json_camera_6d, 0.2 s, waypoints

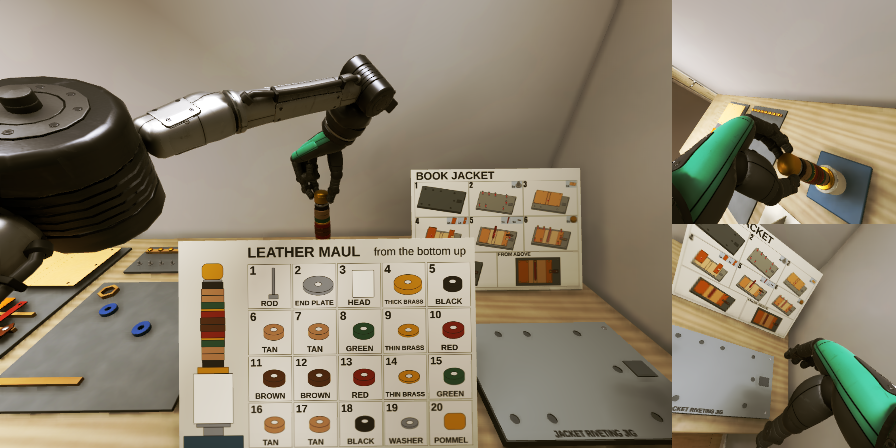R 448 88 268, 1 87 49, 33 -46 82, 96, tips 15 -12 123, 21 106 124, 4 106 125, -13 107 122, -28 104 102. L -29 -62 526, 0 87 49, 78 31 -55, 28, tips 16 -25 124, 24 -69 125, 6 -68 125, -10 -42 57, -22 -41 52. Base. Camera 464, -1 -87 -49
{"right": {"position": [0.448, 0.088, 0.268], "rotation": [-0.945, -0.152, 0.288, 0.326, -0.463, 0.824], "gripper": 0.096, "thumb": [0.015, -0.012, 0.123], "index": [0.021, 0.106, 0.124], "middle": [0.004, 0.106, 0.125], "ring": [-0.013, 0.107, 0.122], "little": [-0.028, 0.104, 0.102]}, "left": {"position": [-0.029, -0.062, 0.526], "rotation": [0.630, -0.382, 0.677, 0.777, 0.311, -0.547], "gripper": 0.028, "thumb": [0.016, -0.025, 0.124], "index": [0.024, -0.069, 0.125], "middle": [0.006, -0.068, 0.125], "ring": [-0.010, -0.042, 0.057], "little": [-0.022, -0.041, 0.052]}, "base": [0.000, 0.000, 0.000]}

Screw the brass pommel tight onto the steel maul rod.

{"right": {"position": [0.448, 0.088, 0.269], "rotation": [-0.945, -0.153, 0.288, 0.326, -0.463, 0.824], "gripper": 0.096, "thumb": [0.015, -0.012, 0.123], "index": [0.021, 0.106, 0.124], "middle": [0.004, 0.106, 0.125], "ring": [-0.013, 0.107, 0.122], "little": [-0.028, 0.104, 0.102]}, "left": {"position": [-0.028, -0.061, 0.526], "rotation": [0.630, -0.380, 0.677, 0.776, 0.310, -0.549], "gripper": 0.026, "thumb": [0.015, -0.028, 0.124], "index": [0.024, -0.066, 0.125], "middle": [0.006, -0.066, 0.125], "ring": [-0.010, -0.040, 0.062], "little": [-0.021, -0.040, 0.058]}, "base": [0.000, 0.000, 0.000]}
